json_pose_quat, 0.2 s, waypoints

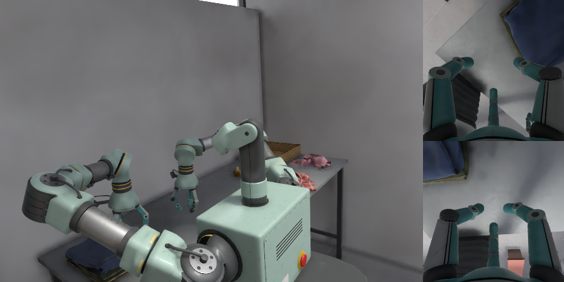R 474 -213 948, 7 3 -100, -63 -78 -7, 41, tips 0 -28 147, 25 14 146, -24 14 147. L 468 81 990, 6 0 -100, 99 -13 6, 80, tips 0 48 147, 42 -24 147, -42 -24 147. Base. Camera -343 607 1492, 61 -76 -24, -79 -61 -8
{"right": {"position": [0.474, -0.213, 0.948], "rotation": [0.028, -0.942, 0.333, -0.029], "gripper": 0.041, "thumb": [0.000, -0.028, 0.147], "index": [0.025, 0.014, 0.146], "middle": [-0.024, 0.014, 0.147]}, "left": {"position": [0.468, 0.081, 0.990], "rotation": [0.020, 0.751, 0.659, 0.024], "gripper": 0.080, "thumb": [0.000, 0.048, 0.147], "index": [0.042, -0.024, 0.147], "middle": [-0.042, -0.024, 0.147]}, "base": [0.000, 0.000, 0.000]}

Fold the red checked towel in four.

{"right": {"position": [0.455, -0.223, 0.948], "rotation": [0.011, -0.947, 0.321, -0.011], "index": [0.024, 0.014, 0.146], "middle": [-0.025, 0.015, 0.147]}, "left": {"position": [0.464, 0.079, 0.990], "rotation": [0.012, 0.743, 0.669, 0.010], "thumb": [0.000, 0.049, 0.147], "index": [0.041, -0.024, 0.147], "middle": [-0.042, -0.025, 0.146]}}
